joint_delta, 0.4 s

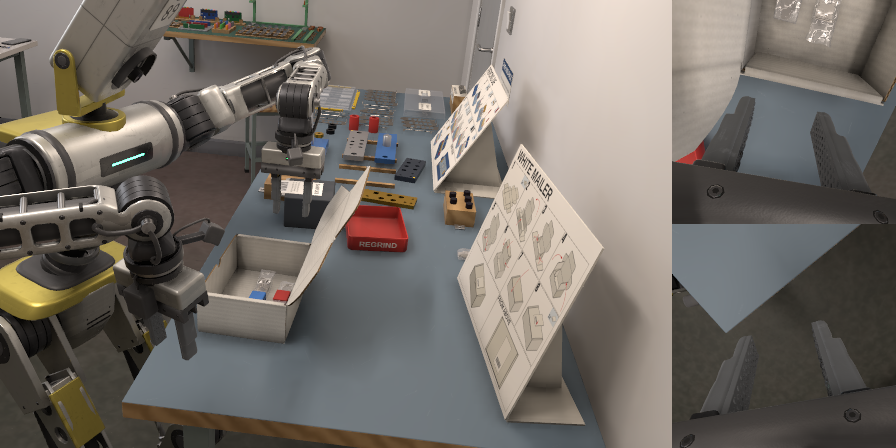R joints 113 60 -102 110 110 -85 -39, 408 -226 139, 0 18 -98, 100 -3 0, 44. L joints 128 65 -110 134 111 -90 -3, 299 227 142, 1 -1 -100, -93 -36 0, 46. Torso joints 357. Base. Camera 936 -789 677, -42 80 -43, 87 49 7

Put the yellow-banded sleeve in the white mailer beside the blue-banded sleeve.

R500500500499499500500500 L515753521472430339291500 B500500500
